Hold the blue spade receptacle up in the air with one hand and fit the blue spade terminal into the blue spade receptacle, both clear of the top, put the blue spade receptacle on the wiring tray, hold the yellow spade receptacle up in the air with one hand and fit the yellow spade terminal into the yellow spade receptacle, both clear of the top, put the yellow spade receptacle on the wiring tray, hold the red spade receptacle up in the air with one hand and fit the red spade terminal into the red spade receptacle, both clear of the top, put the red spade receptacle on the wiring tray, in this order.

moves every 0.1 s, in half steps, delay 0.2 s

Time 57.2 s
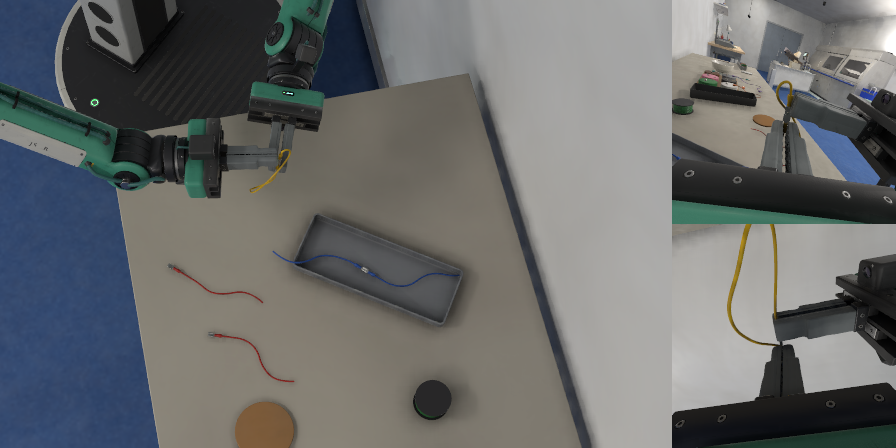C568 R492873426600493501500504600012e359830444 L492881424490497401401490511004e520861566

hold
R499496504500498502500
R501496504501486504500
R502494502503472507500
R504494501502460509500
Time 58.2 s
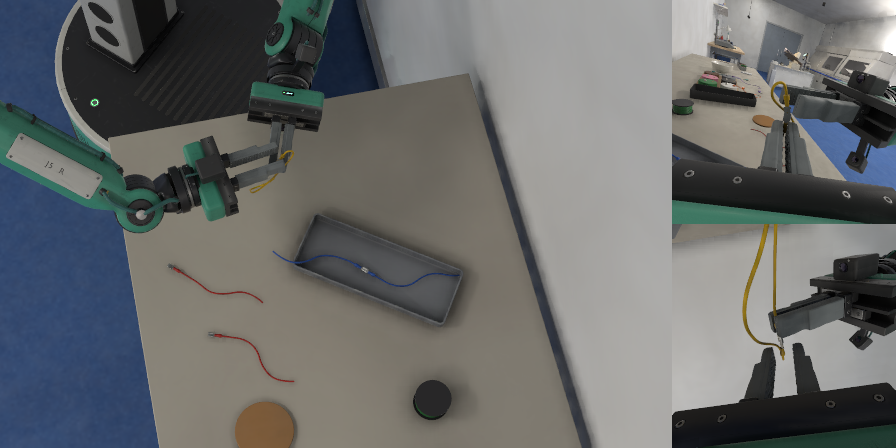C568 R493872426585504552448497585020e372822433 L492881424490498401401490511004e520861566

R503496507503444515500
R502494509503448513500
R502494509502454511500
R502496509502464509500
R500496508501480506500
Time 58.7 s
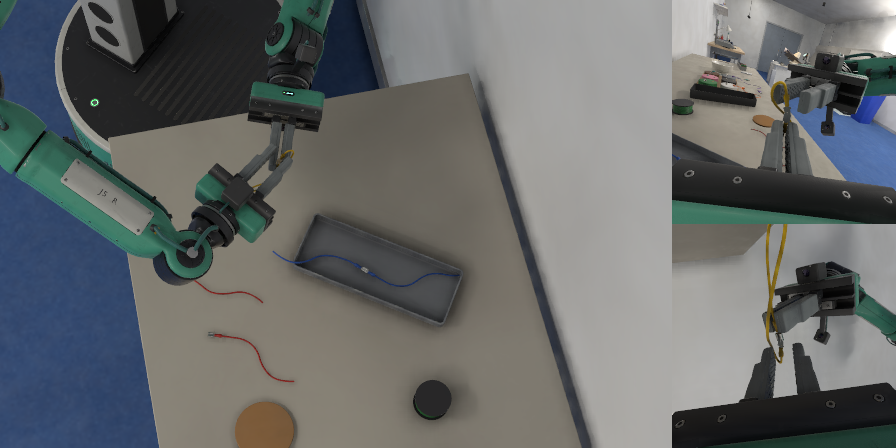C568 R494872426554511584417487555020e393829428 L492881424490498401401490511004e520861567

R499496506500492502500
hold
hold
hold
hold
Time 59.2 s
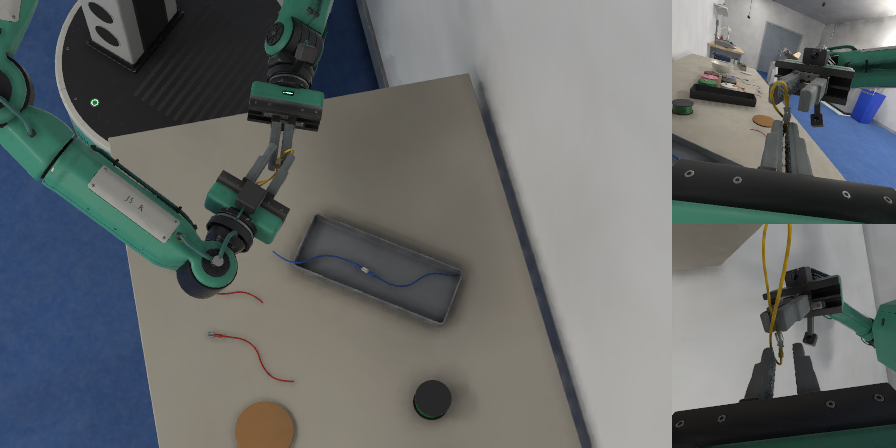C568 R494871427545511588413485547020e398829428 L492881424490498401401490511004e520861567

R501498504
R501498504
hold
R500498502
hold
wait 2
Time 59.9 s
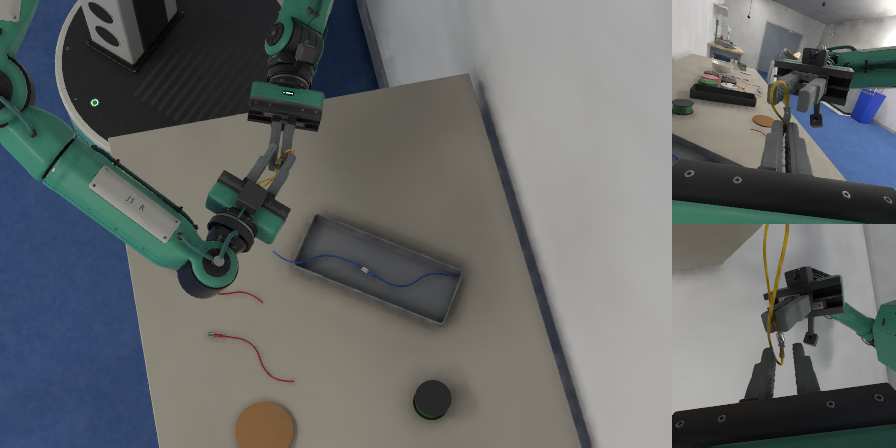C568 R494872427545511588413485547020e399830428 L492881424490498401401490511004e520861567

R497496504499500494500
R495496503497500487500
R495496503497500487500
R495496503496498489500
hold
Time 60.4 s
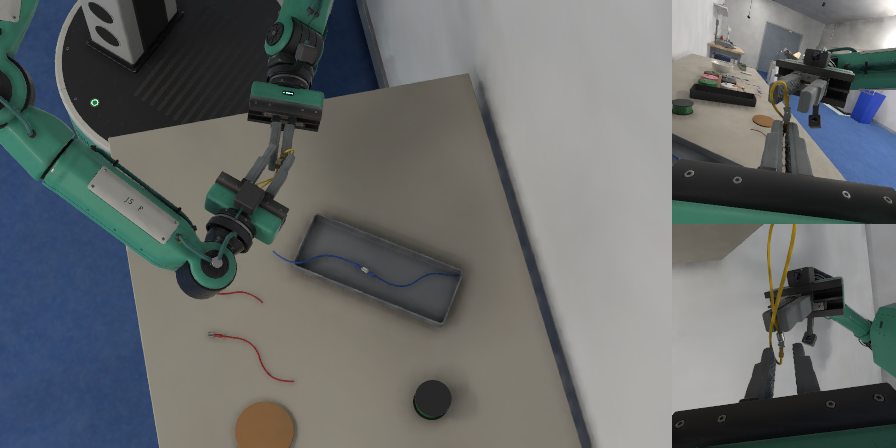C568 R493871427546509588412492547020e398830428 L492881424489498401401490511004e520861567

hold
hold
R499496504500500500480
hold
hold
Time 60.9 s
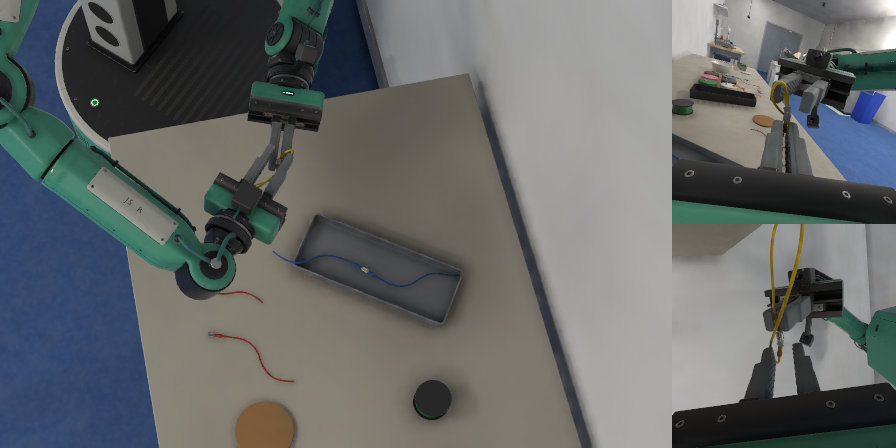C568 R493871427546509589412494546008e398831428 L492881424490498401401490511004e520861567

hold
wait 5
R497496504
hold
hold
hold
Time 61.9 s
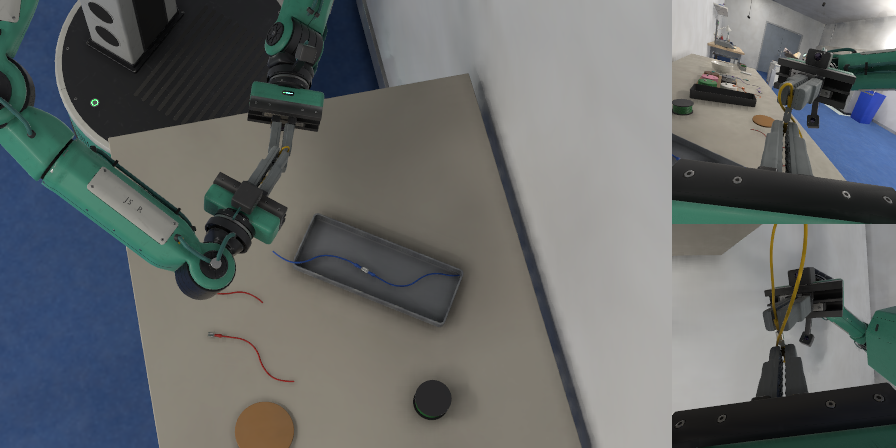C568 R493871427546509588412494546005e398830428 L492881424489497401401490511004e520861566

R498502502507502495500
R496508499512504492500
R496512499
R496514501
R495518503
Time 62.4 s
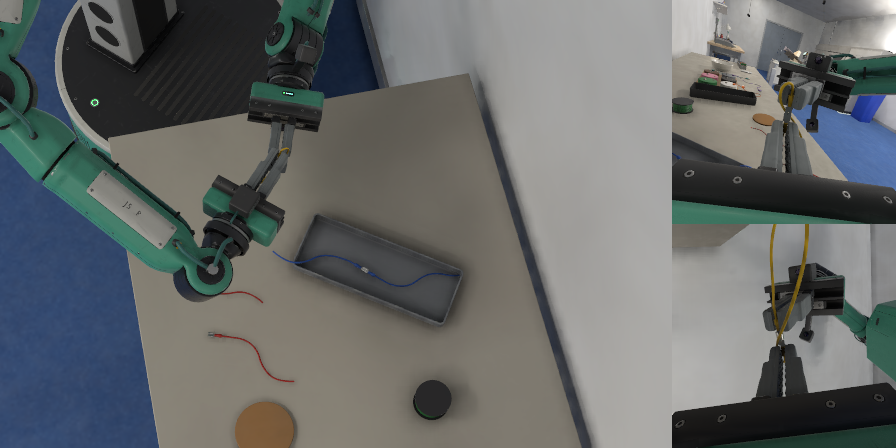C568 R493872426548502588412495548005e399833430 L492882424489499401401490511004e520861567

R495520503
R494522501
R494524501
R493526503
R493526505
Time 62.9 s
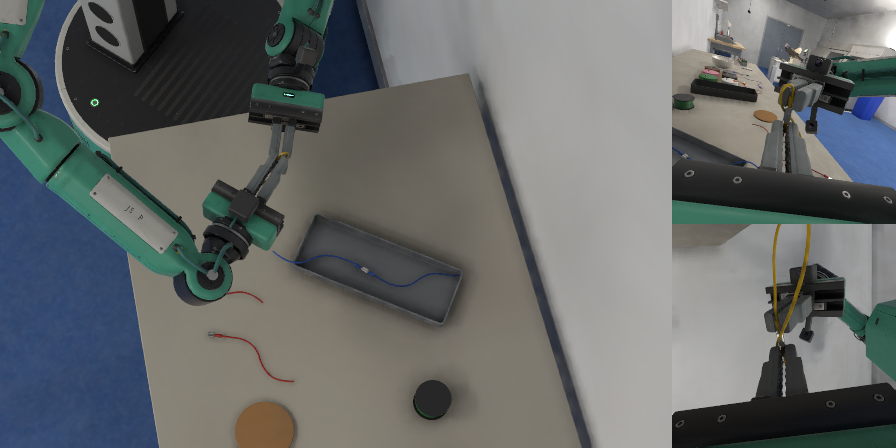C568 R493874426548501588412495548005e400835430 L492884424489500401401490511004e519861567

R493524505
hold
hold
R493526505
R493530505
